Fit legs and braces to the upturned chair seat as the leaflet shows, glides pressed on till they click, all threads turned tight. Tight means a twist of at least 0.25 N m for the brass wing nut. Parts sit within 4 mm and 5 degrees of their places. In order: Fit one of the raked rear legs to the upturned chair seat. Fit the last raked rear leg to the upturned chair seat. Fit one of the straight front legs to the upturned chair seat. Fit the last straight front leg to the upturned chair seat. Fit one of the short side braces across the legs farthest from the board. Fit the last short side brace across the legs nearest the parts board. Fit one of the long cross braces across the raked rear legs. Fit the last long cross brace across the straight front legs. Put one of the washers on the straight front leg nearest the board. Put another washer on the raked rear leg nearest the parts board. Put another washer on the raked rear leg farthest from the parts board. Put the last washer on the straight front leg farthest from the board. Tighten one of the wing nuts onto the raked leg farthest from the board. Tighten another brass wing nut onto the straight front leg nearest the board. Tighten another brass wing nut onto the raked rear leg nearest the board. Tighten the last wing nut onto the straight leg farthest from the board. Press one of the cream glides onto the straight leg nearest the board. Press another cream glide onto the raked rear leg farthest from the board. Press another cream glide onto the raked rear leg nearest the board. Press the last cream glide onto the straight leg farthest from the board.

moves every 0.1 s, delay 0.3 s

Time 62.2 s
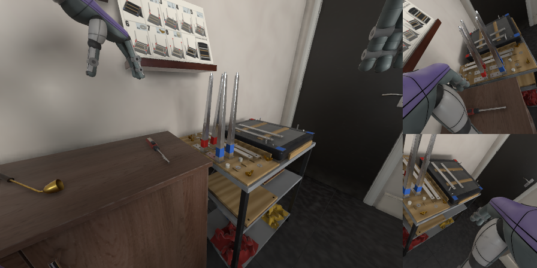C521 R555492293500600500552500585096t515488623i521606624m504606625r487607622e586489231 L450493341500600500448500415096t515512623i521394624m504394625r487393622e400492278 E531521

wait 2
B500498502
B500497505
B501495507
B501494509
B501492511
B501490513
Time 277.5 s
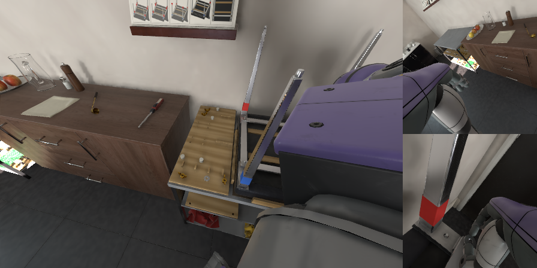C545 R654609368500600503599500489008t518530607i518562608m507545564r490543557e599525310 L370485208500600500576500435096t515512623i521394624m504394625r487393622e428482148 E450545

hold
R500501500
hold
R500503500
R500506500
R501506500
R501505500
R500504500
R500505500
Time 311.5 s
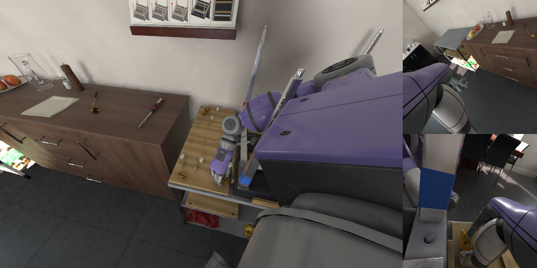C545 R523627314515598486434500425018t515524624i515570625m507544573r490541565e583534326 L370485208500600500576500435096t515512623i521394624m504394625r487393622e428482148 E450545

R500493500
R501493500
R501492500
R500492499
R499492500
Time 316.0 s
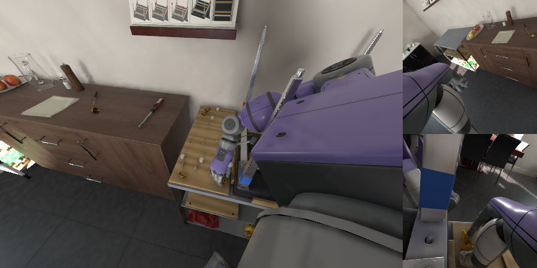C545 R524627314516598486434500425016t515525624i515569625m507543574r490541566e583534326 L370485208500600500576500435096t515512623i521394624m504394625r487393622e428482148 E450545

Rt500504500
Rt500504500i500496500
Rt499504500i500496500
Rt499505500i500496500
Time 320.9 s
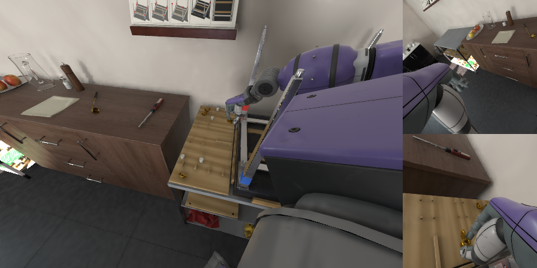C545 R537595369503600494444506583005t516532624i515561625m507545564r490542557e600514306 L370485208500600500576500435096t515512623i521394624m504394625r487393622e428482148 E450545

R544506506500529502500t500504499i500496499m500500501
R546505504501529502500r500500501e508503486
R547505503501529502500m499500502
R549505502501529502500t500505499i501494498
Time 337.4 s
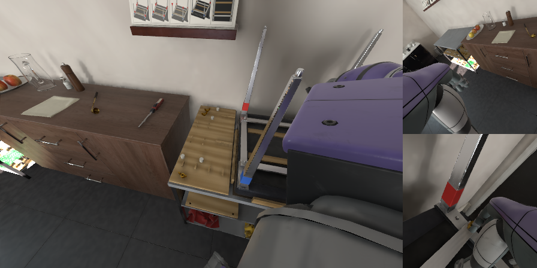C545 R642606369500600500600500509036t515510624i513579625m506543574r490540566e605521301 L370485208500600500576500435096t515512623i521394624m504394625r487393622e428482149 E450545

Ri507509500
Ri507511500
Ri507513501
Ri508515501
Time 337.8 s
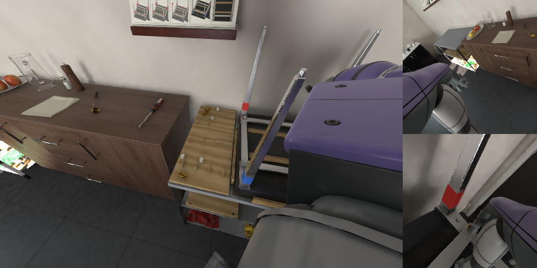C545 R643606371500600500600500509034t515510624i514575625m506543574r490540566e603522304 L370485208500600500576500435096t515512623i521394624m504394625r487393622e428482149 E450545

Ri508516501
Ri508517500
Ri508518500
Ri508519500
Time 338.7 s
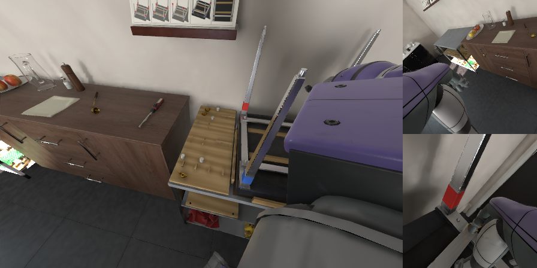C545 R642606372500600500600500509035t515510624i515578625m506543574r490540566e604522304 L370485208500600500576500435096t515512623i521394624m504394625r487393622e428482149 E450545

R502503507t500507500i501500501
R501503506t500512500i500497500
R498503503500496501500t500511500i500495500
R495502498t500504500i501495500
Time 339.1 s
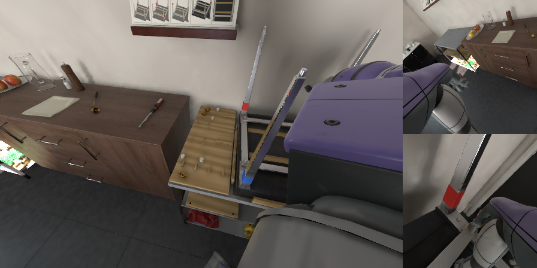C545 R642606372500600500600500509035t515511624i515578625m506543574r490540566e603522304 L370485208500600500576500435096t515512623i521394624m504394625r487393622e428482149 E450545

R493493498t500499500i501499500
R492480501t500503499i501495499
R482478507500492500500t500509498i501491498m500500497r500500497
R469487513500482501500t500501500i499500500m500501500r500500501
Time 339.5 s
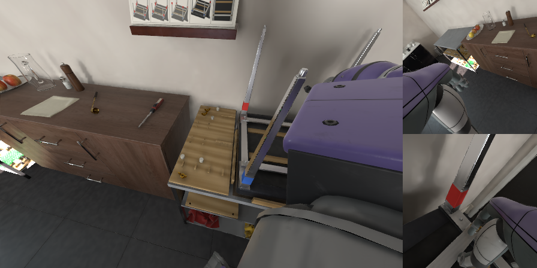C545 R641606371500600500599500512021t515521625i515572625m506543574r490540566e604522303 L370485208500600500576500435096t515512623i521394624m504394625r487393622e428482148 E450545

R459495515500474502500t500503500i500498500m500501500r499500500
R458499513500472502500t499497501i499504501m500500502r500500502e504497492
R460500510500472502500e504499492
R461501509499471502500e503499493
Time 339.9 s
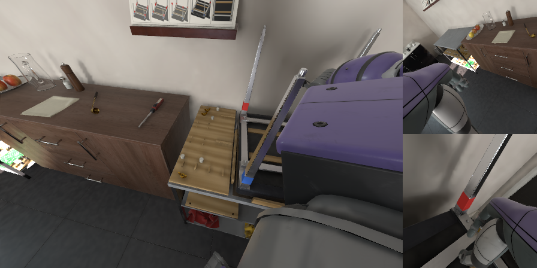C545 R631599375499600500596501529015t515525624i516568625m506544573r490540565e605518300 L370485208500600500576500435096t515512623i521394624m504394625r487393622e428482148 E450545

R461501508499471502500t500499500
R459500508499472502500
R460500507499472501500
R459500506499471501500
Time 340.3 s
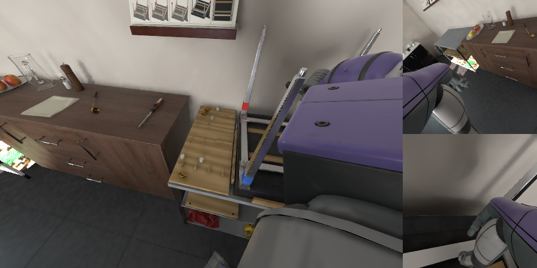C545 R614599380497600498575503566018t515524624i515570625m506543574r490540566e606516297 L370485208500600500576500435096t515512623i521394624m504394625r487393622e428482148 E450545

R459500506500471501500
R459500505500472501500
R460500504499472501500e498503506
R458500504499471501500e497504508
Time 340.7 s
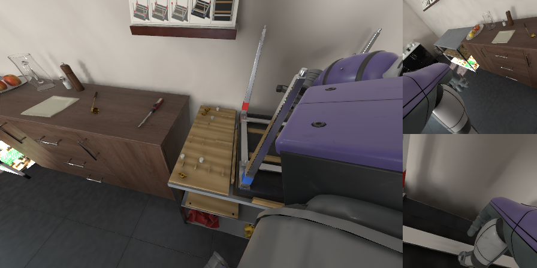C545 R596599382497600496542505591018t515524624i515570625m506543574r490540566e606516297 L370485208500600500576500435096t515512623i521394624m504394625r487393622e428482148 E450545

R458499504500471500500e496504509
R459499503500472500500e495505510
R459498503500472500500
R459497503500471500500
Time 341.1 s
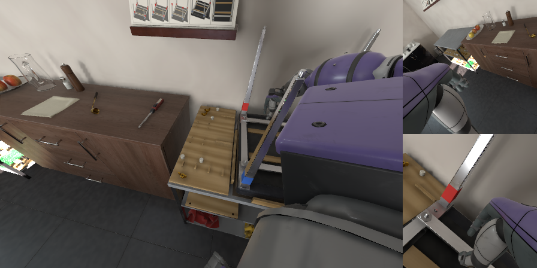C545 R579599384499600494502506600018t515524624i515570625m506543574r490540566e605517299 L370485208500600500576500435096t515512623i521394624m504394625r487393622e428482148 E450545

R459497501501471500500
R459497501501471501500
R459496501501471501500
R460495500501471501500
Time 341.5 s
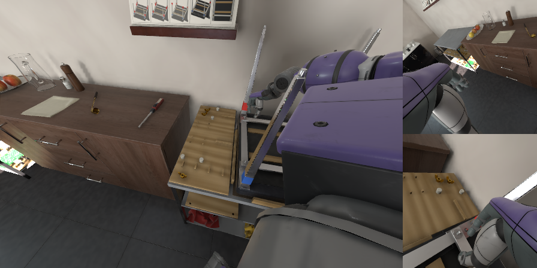C545 R562598386502600494462506592018t515524624i515570625m506543574r490540566e602519304 L370485208500600500576500435096t515512623i521394624m504394625r487393622e428482148 E450545

R462495499501472501500
R462494499501471501500
R463493498502472501500
R464491498502472502500
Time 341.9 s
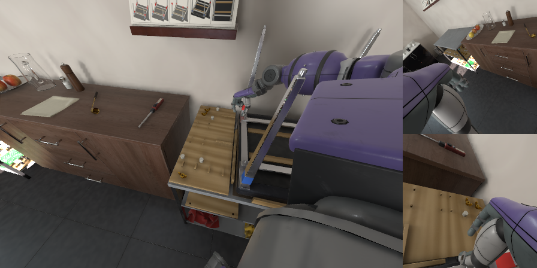C545 R545596386502600497427504569018t515524624i515570625m506543574r490540566e598524311 L370485208500600500576500435096t515512623i521394624m504394625r487393622e428482148 E450545

R470492497501477502500
R475495495501484501500
R484497496501491501500
R493499498
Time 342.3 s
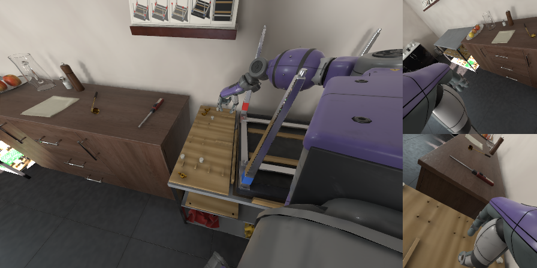C545 R530593385501600500406501534018t515524624i515570625m506543574r490540566e592528318 L370485208500600500576500435096t515512623i521394624m504394625r487393622e428482148 E450545

hold
hold
hold
R500500500
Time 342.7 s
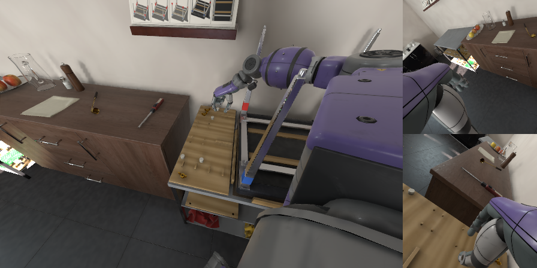C545 R524592384500600501403500523018t515524624i515570625m506543574r490540566e589529322 L370485208500600500576500435096t515512623i521394624m504394625r487393622e428482148 E450545

R499500500 B499499500
R497500499 B498498500
R495500499 B497496500
R494500499 B496495500
R492500499 B495494500
R490500499 B494493500
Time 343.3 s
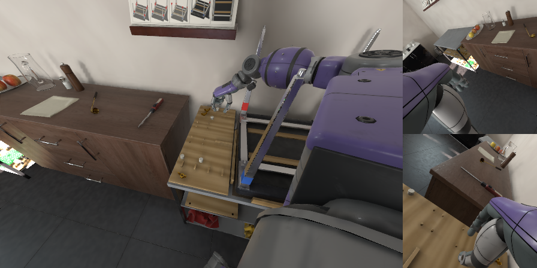C545 R523592384500600501403500524018t515524624i515570625m506543574r490540566e588529322 L370485208500600500576500435096t515512623i521394624m504394625r487393622e427482148 E450545

R489500498 B493492499
R489500498 B492491499
R487500498 B492490500
R486500498 B491490500
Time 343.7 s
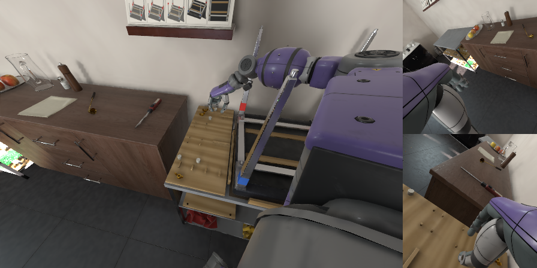C545 R519592383500600501403500524018t515524624i515570625m506543574r490540566e587529323 L370485208500600500576500435096t515512623i521394624m504394625r487393622e427482148 E450545

R485500498 B490489500
R485500497 B490488499
R483500497500499500500 B490487499
R483501498 B489487499
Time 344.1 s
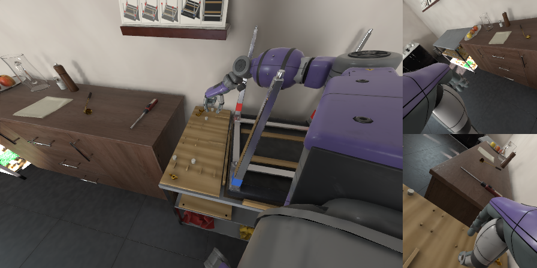C545 R514592382500600501403500524018t515524624i515570625m506543574r490540566e585530324 L370485208500600500576500435096t515512623i521394624m504394625r487393622e427482148 E450545

R482500498 B489488500
R483499497 B489487500
R482499496 B489487500
R482501497 B489487500
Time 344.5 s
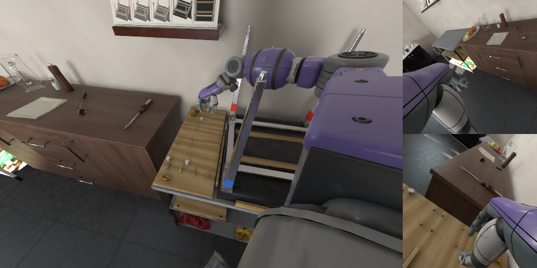C545 R507592381500600501403500523018t515524624i515570625m506543574r490540566e581530326 L370485208500600500576500435096t515512623i521394624m504394625r487393622e427482148 E450545

R483501498 B489487499
R483500497 B489487499
R484499497 B489488499
R484500497 B490489500
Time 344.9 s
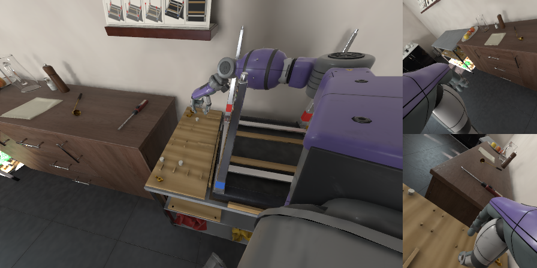C545 R499592380500600501403500523018t515524624i515570625m506543574r490540566e578531329 L370485208500600500576500435096t515512623i521394624m504394625r487393622e427482148 E450545

R486500498 B491489500
R485500498 B491489500
R487500499 B492490500
R488500498 B493491500
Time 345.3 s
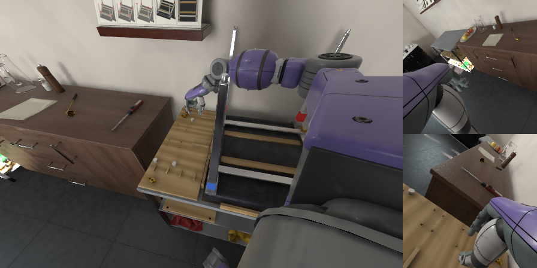C545 R492592379500600501403500523018t515524624i515570625m506543574r490540566e574532331 L370485208500600500576500435096t515512623i521394624m504394625r487393622e427482148 E450545

R490499498e493498504 B494493500
R491500498e493497504 B494494499
R492500499 B495495499
R495500499 B496495500
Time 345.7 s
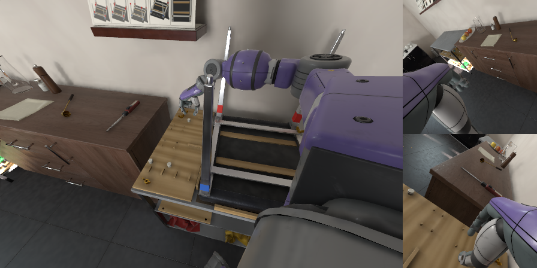C545 R487592378500600501403500523018t515524624i515570625m506543574r490540566e571533333 L370485208500600500576500435096t515512623i521394624m504394625r487393622e427482148 E450545

R496500500 B497496500
hold
R498500499
hold
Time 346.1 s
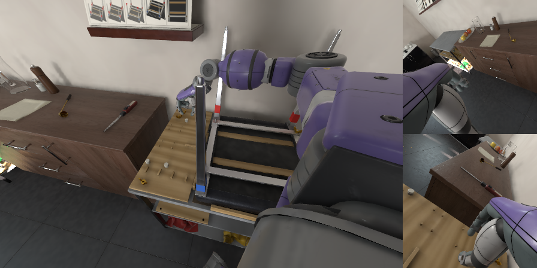C545 R484592378500600501403500523018t515524624i515570625m506543574r490540566e569533334 L370485208500600500576500435096t515512623i521394624m504394625r487393622e427482148 E450545

hold
hold
hold
L500501500
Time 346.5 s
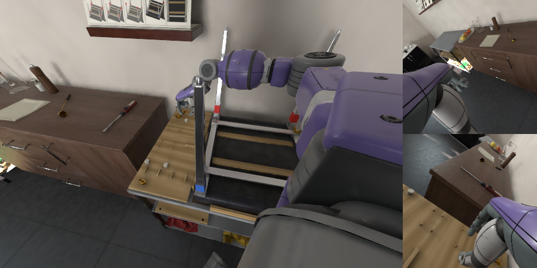C545 R484592378500600501403500523018t515524624i515570625m506543574r490540566e569533335 L370485208500600500576500435096t515512623i521394624m504394625r487393622e428482148 E450545

R500499500 L499503500
Re501504500 L499506500e499506501
R500499500e502508500 L500509500e498510501
Re502511500 L500513500e498514501
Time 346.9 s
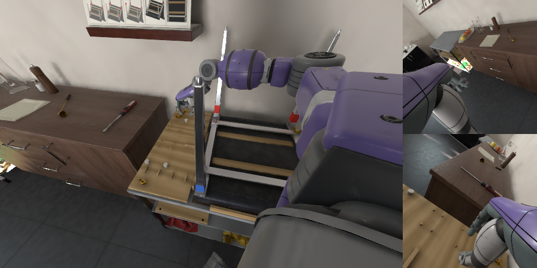C545 R484592378500600501403500523018t515524624i515570625m506543574r490540566e569533334 L370485208500600500576500435096t515512623i521394624m504394625r487393622e428482148 E450545

Re502511500 L500513500500500500500e498515501
R500499500e502514500 L499516500e498517501
Re501515500 L500518501e498519500
Re501516500 L500520500e498521500
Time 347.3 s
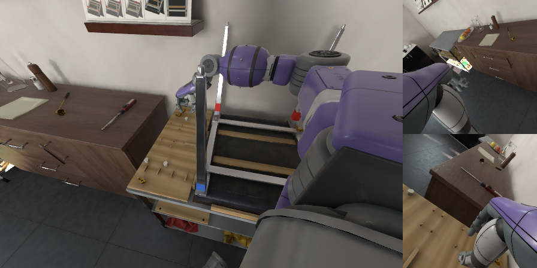C545 R485587377500600501403500523018t515524624i515570625m506543574r490540566e570531334 L371486207500600500576500435096t515512623i521394624m504394625r487393622e428481148 E450545

Re501517501 L500520500e498522500
Re500517501 L500521500e498522500
Re500517501 L501522500e498523499
R500500500e500518501 L500522500e497523499
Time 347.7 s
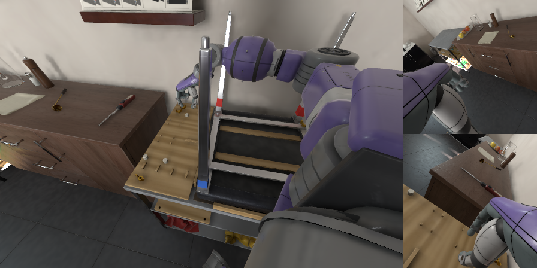C545 R486579376500600501403500523018t515524624i515570625m506543574r490540566e572529333 L372486206500600500576500435096t515512623i521394624m504394625r487393622e428482146 E450545

Re499517501 L500519500e497521500
Re499516501 L500519500e498520500
R500500500e499514501 L501518500e499519500
Re499512501 L501515500e499516499
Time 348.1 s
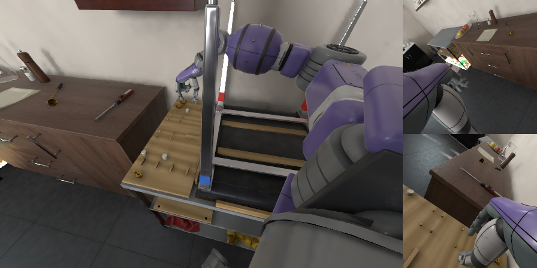C545 R487570375500600501403500523018t515524624i515570625m506543574r490540566e574528332 L373486205500600500576500435096t515512623i521394624m504394625r487393622e429483145 E450545

R500501500e498511501 L500512499e499514499
Re498509501 L500509499e499511499
L500507500e499508500
L500504500e500504500
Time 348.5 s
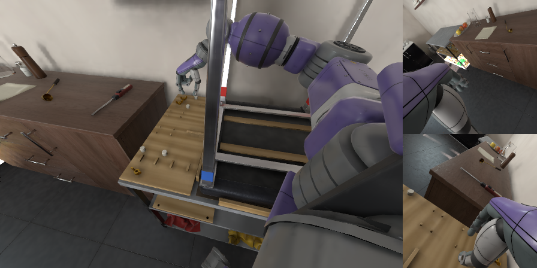C545 R489563374500600501403500523018t515524624i515570625m506543574r490540566e574527331 L375486204500600500576500435096t515512623i521394624m504394625r487393622e429484144 E450545

L500502500
hold
hold
R495504487500494500500
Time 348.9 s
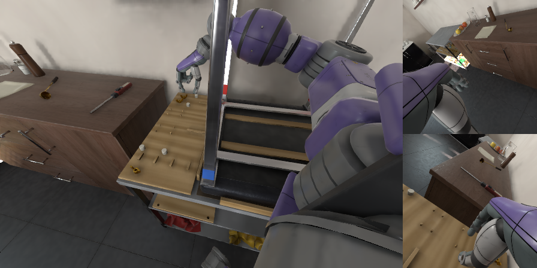C545 R489561373500600501403500523018t515524624i515570625m506543574r490540566e574527331 L375486203500600500576500435096t515512623i521394624m504394625r487393622e430484143 E450545

R488508474500488500500
R479515461500481500500
R472522453500476500500
R467525449500473500500
R465524450500472500500e475503511 L500500500
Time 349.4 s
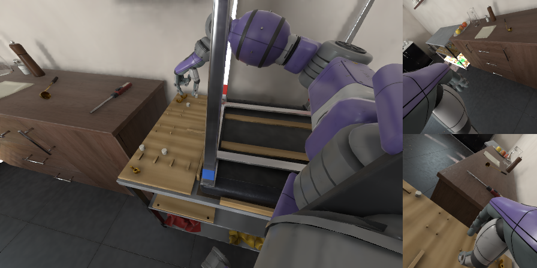C545 R487563368500600501401500515018t515524624i515570625m506543574r490540566e574528331 L375486203500600500576500435096t515512623i521394624m504394625r487393622e430484143 E450545

R464522451499472500500
R461520450499472500500
R460519450499472500500
R460517451500472500500
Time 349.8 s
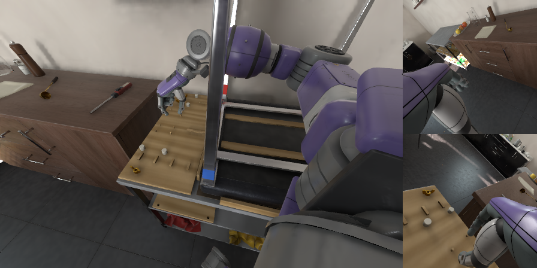C545 R474572348500600501403500478018t515524624i515570625m506543574r490540566e567530335 L375486203500600500576500435096t515512623i521394624m504394625r487393622e430484143 E450545

R462517451500473500500e446511505
R464518452499475500500e446510501
R474519463499483500500e461508499
R483519474500490500500
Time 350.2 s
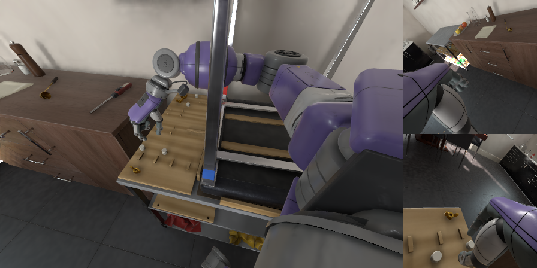C545 R457580327500600501420500440018t515524624i515570625m506543574r490540566e548534339 L376486203500600500576500435096t515512623i521394624m504394625r487393622e430484143 E450545

R492512488500496500500
R498504496
hold
hold
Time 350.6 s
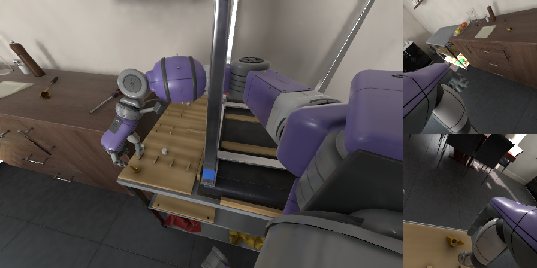C545 R446587311500600500439500421018t515524624i515570625m506543574r490540566e531537340 L376486203500600500576499435096t515512623i521394624m504394625r487393622e430484143 E450545

R505504497
R509509493500499501500
R507513494
R502514498500500500500
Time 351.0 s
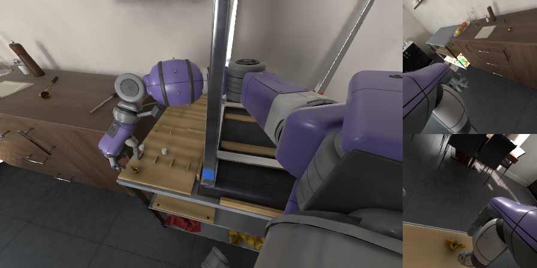C545 R445588310500600500439500420018t515524624i515570625m506543574r490540566e530538339 L376485203500600500576500435096t515512623i521394624m504394625r487393622e430484143 E450545

R500513500
R500510500
R500506500
R500503500
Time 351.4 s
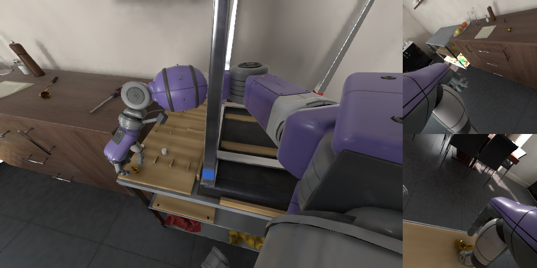C545 R447593308500600500440500420018t515524624i515570625m506543574r490540566e532540339 L376485203500600500576500435096t515512623i521394624m504394625r487393622e430484143 E450545

hold
hold
hold
Rt500505500i500496500
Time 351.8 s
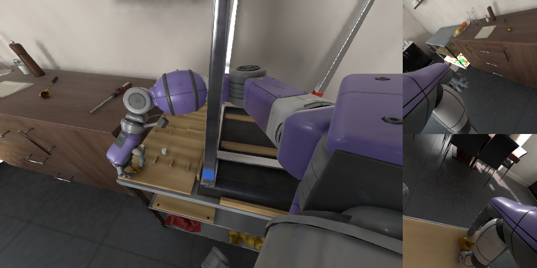C545 R447596308500600500440500420018t515524624i515570625m506543574r490540566e532541339 L376485203500600500576500435096t515512623i521394624m504394625r487393622e430484143 E450545

hold
Ri500495500
Rt500504500i500495500
Ri500495500
Rt500503500i500495500
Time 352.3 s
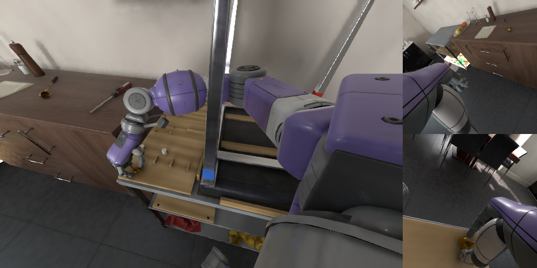C545 R447596308500600500440500420012t515528624i515567625m506543574r490540566e532541339 L376485203500600500576500435096t515512623i521394624m504394625r487393622e430484143 E450545

Rt500504500i500495500
Rt500504500i501495500
Rt500502499i500497499
Rt500506498i501492497m500500498r500500498
